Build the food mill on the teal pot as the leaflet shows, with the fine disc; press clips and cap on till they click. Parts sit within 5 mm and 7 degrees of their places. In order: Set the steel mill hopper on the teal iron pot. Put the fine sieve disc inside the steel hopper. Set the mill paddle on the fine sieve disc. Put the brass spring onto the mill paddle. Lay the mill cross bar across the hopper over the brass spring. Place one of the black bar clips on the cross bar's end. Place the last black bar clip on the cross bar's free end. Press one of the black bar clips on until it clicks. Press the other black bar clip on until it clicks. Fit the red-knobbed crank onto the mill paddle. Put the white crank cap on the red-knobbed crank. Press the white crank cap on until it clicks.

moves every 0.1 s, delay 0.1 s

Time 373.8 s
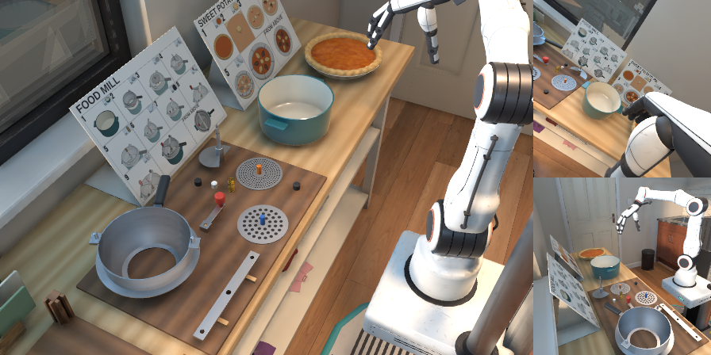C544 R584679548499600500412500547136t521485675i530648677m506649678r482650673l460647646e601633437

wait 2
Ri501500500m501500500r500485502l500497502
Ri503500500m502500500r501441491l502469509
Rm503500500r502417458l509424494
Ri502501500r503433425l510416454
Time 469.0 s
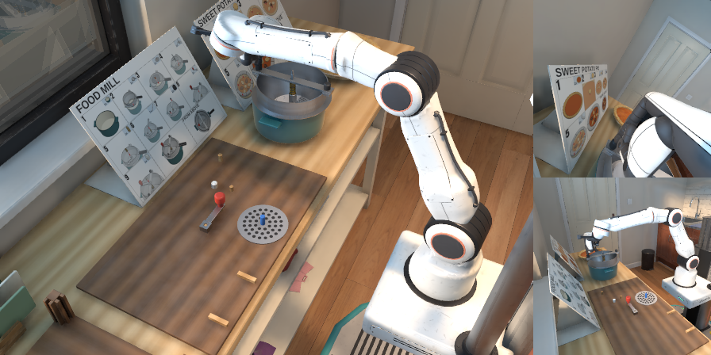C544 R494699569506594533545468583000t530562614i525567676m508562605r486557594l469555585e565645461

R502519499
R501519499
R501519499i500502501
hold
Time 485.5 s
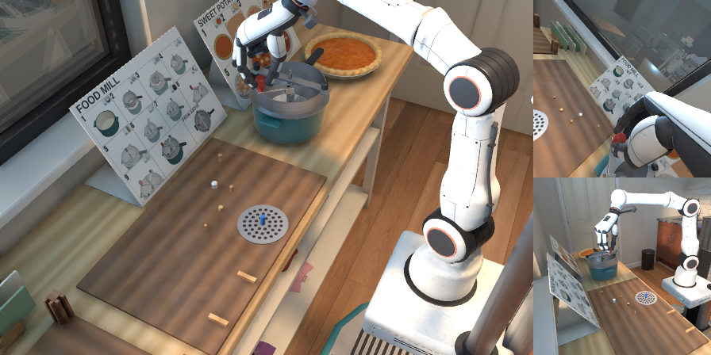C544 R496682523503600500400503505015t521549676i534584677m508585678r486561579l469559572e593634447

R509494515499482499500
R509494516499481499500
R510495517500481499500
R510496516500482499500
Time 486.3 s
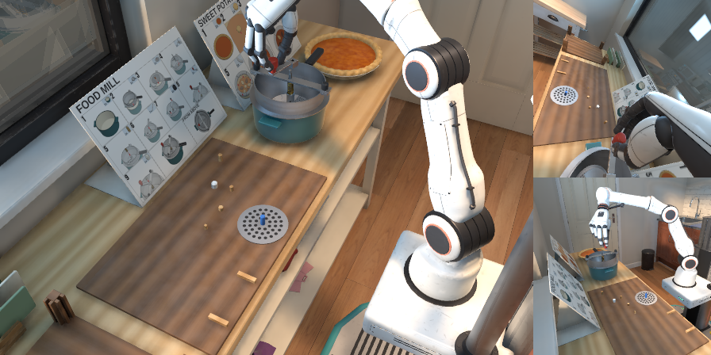C544 R503678537502600502413503451015t521549676i534584677m508585678r486561579l469559572e580643471

R509507514499485499500
R507511512499488499500
R505514507500493498500
R502514502500497498500
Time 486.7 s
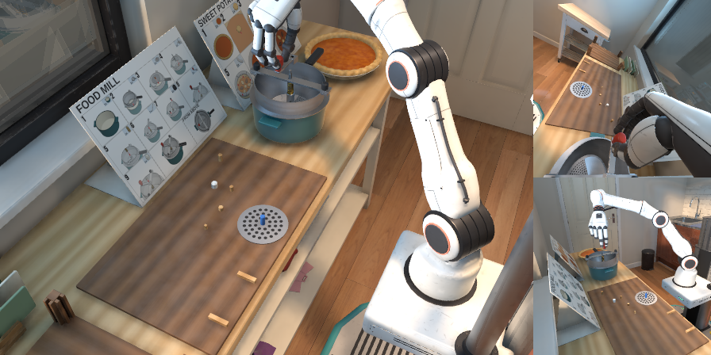C544 R506682544501600502425502434015t521549676i534584677m508585678r486561579l469559572e575650483

R501508499
R501502499t501523492i498490497m500487494
hold
hold
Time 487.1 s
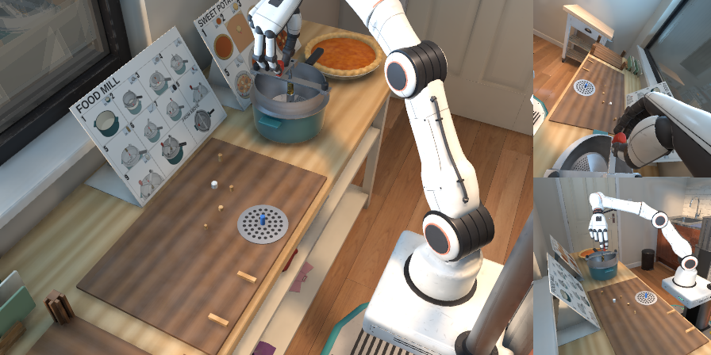C544 R507685544503600502426503433015t521549676i534584677m509585678r486561579l469559572e575651484

hold
hold
R501499498
R500499497
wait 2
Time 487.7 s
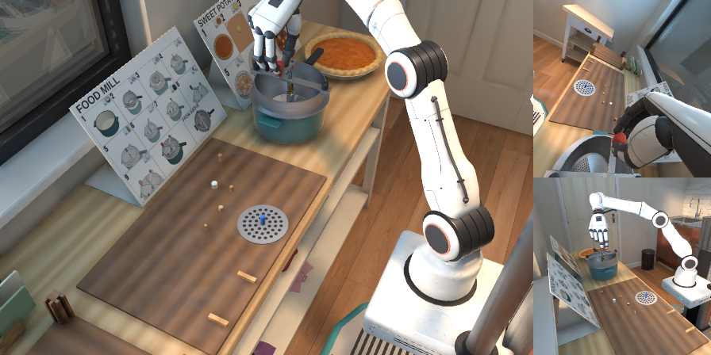C544 R506685543503600502426503433015t521549676i534584678m509585678r486561579l469559572e575651483

hold
R501499499500499501500
R501500499499498502500
R501502499498497502500
R500503500
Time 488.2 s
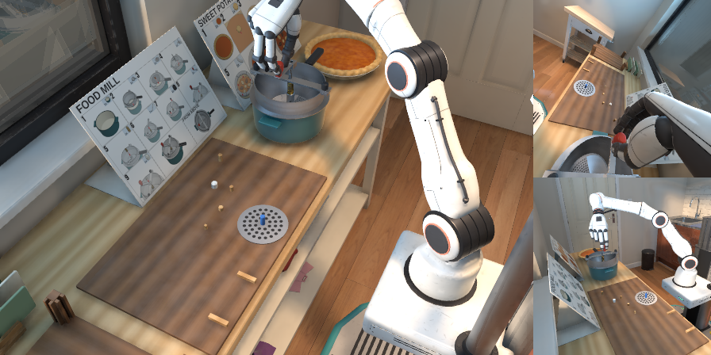C544 R506685543501600502427502432015t521549676i534584678m509585678r486561579l469559572e575651483

R500502499499499501500
R501502499
R501502499
R501502499
